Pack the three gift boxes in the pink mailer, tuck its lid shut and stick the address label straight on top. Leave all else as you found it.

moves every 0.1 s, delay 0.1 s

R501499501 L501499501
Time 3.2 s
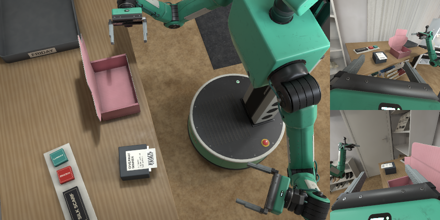C567 R469755423509511401400499491110e513823506 L564759297408513537537500593110e641830318

B505499495
B516495483
B531490468
B543486456
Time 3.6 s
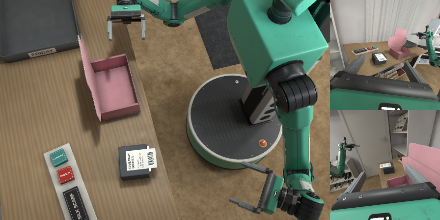C567 R463755430504512401400498496110e510823511 L551759299410513542542500591110e628830316

B550484448
B551483446
B548484449
B539487459
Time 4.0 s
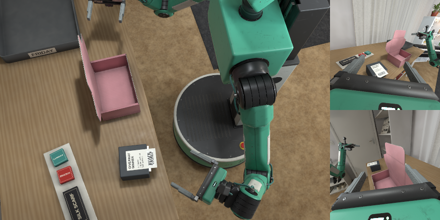C567 R440756455489511401401499511110e501823527 L507759312418514555556500583110e587830316

B525492473
B510497489
hold
hold
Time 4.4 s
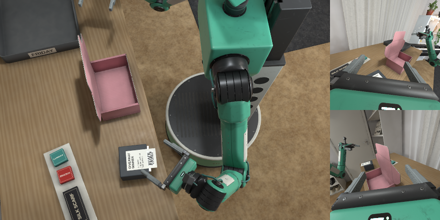C567 R436755463484511402401499516110e499823532 L496759317420513559559500580110e575830318

hold
hold
hold
hold
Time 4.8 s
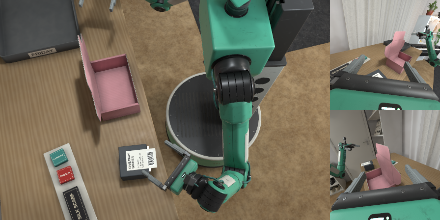C567 R435755463484511402401499516110e499823532 L495759317420513559559500580110e575830317

L500500500499500500500
L491505498496502497500
R500500501 L482511494493503494495
L473517491489504491500
